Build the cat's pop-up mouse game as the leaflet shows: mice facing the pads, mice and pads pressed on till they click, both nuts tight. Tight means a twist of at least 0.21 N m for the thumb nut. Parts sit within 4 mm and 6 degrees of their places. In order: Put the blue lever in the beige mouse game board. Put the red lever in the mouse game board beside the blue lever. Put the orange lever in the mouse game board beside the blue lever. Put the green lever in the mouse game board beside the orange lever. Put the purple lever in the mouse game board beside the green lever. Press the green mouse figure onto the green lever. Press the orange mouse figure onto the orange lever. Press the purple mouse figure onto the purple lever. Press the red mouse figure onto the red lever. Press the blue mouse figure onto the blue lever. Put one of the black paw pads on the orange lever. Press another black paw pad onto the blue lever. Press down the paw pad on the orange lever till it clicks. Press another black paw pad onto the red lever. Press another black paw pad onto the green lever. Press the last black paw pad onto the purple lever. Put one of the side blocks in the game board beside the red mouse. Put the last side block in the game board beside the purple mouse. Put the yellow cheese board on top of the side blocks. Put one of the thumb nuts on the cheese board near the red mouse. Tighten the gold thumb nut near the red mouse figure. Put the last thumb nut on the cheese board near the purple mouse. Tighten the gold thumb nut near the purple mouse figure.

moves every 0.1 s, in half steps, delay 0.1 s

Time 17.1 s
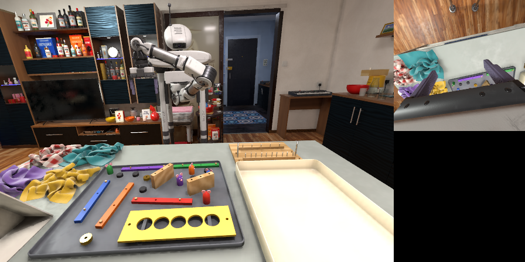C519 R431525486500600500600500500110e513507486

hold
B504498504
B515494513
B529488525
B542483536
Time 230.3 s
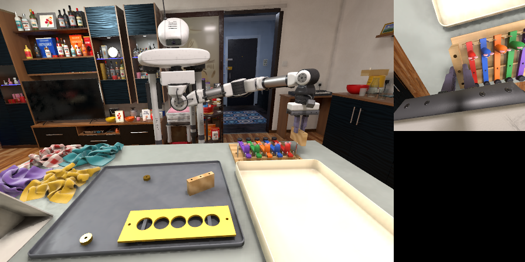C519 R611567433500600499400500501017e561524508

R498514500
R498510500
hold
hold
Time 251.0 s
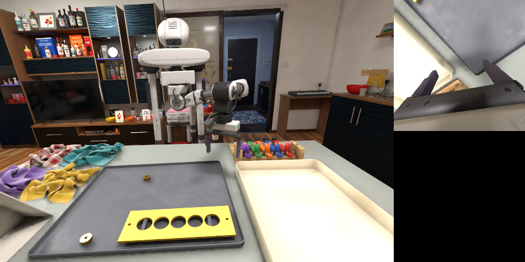C519 R520574397500600500413501549107e553524482

R435502400500544500500
R434502398498544500500
R436502398498542500500
R436502398498542500500
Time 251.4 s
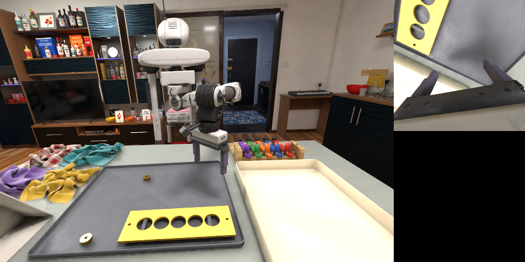C519 R506574376500600500433500575107e538526460

R436502398498544498500
R435504400498544498500
R443512411498544500500
R456522427498544500500
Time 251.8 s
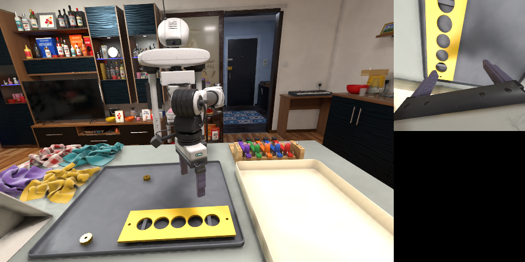C519 R492574354500600500461500592107e514528441

R470532454498540498500
R483534475498532498500
R495528484498524500500
R499520490498516500500
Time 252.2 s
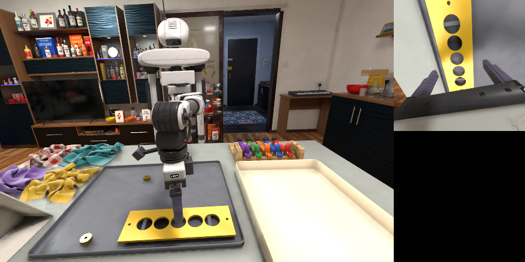C519 R484580343500600500489500599107e494532433

R500510494498508498500
hold
R500500500500500500500
hold
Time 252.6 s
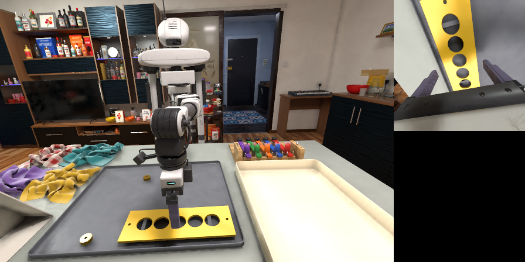C519 R484583342500600499496501600107e491533432

hold
R498514500
R496526502500500502500
R498534502
R500532500
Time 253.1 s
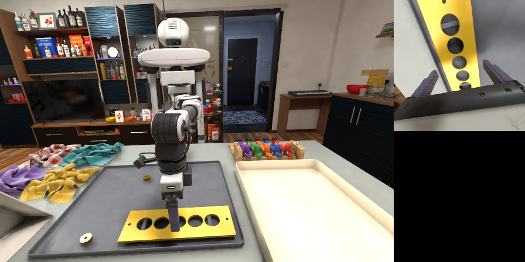C519 R484586342499600499496501600107e493534432

R500532498
R500530498
R500528500
R500520502
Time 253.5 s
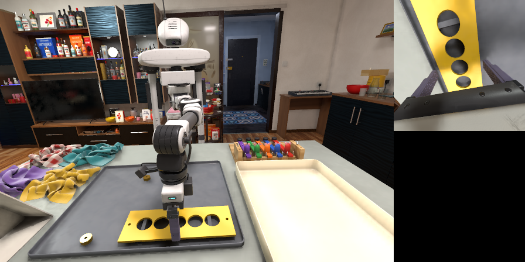C519 R484593342499600499496501600107e493538432

R500510500
hold
hold
hold
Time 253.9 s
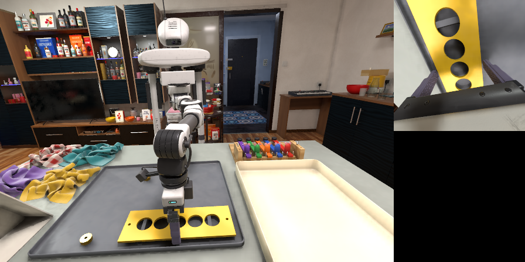C519 R484595342499600499496501600107e494539432

hold
R500500500500500500460
R500500500500500500460
R500500500500500500460
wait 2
R500500500500500500460
R500500500500500500490
R500500500500500500490
R500492500500500500490
R500480500
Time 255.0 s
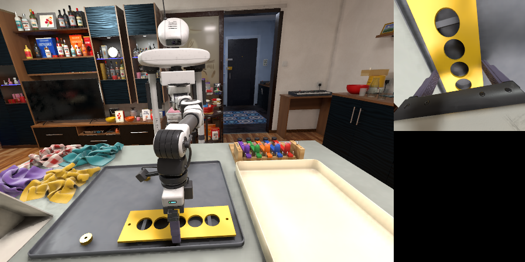C519 R484595342499600499496501600099e494539432

R500458502
R500436502
R513424515500502500500
R536420534
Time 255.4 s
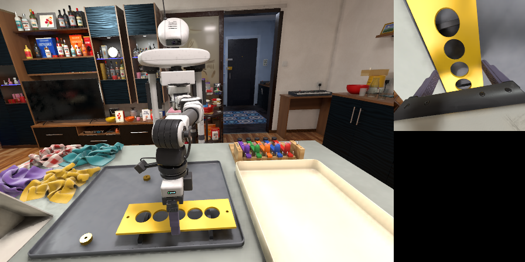C519 R484587342499600499496501600099e494535433

R563436556
R578464574
R585488585
R589498589502502502500
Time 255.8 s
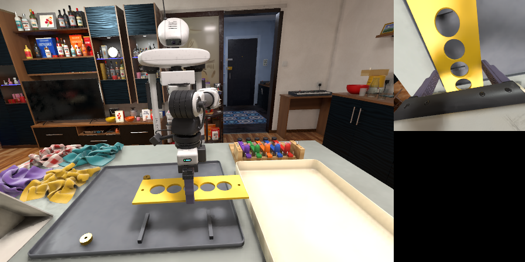C519 R495574353500600498497502600099e515528442

R591500589
R591500589
R589500589
R589500589502502500500
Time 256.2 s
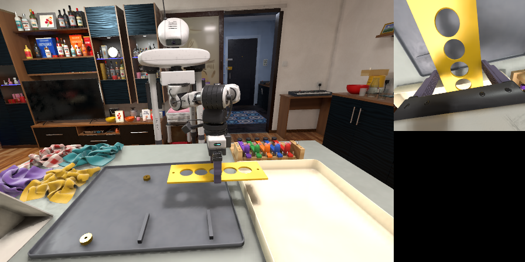C519 R514574372500600498498502600099e538527460

R589500589
R589500587e557510593
R591500587
R591500587
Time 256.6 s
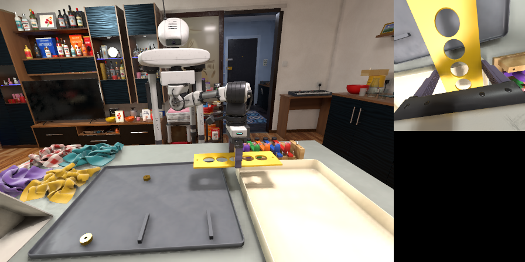C519 R533574391500600499499501600099e552527479

R589500587
R587500587500502500500
R589500587
R589498587
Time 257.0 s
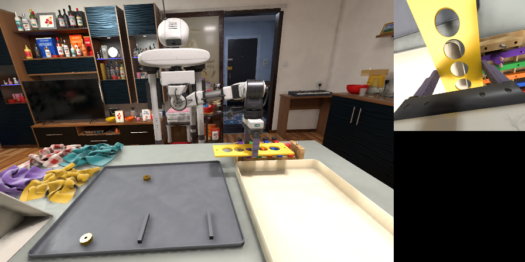C519 R553574410500600499500501600099e560528500

R582500581502502500500
R570500570
R555502555
R542502540
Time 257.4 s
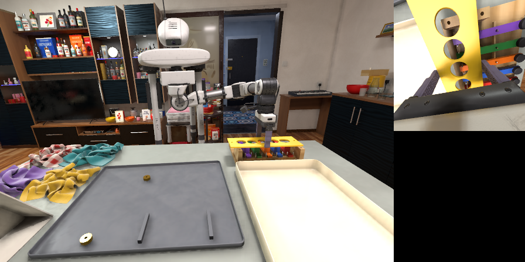C519 R570574427500600499501501600099e563529517

R529504526
R517504515
R508504508
hold
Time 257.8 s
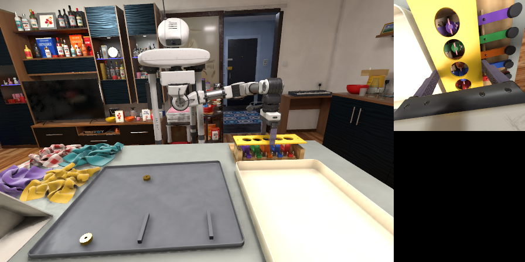C519 R577575434500600499501501600099e563530522

R500500500
hold
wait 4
R500504500
R500510500
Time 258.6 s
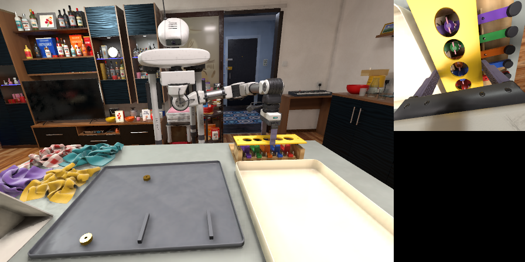C519 R577575434500600499501501600099e563530523

R498512500
R500512500
R500512500
R500516500
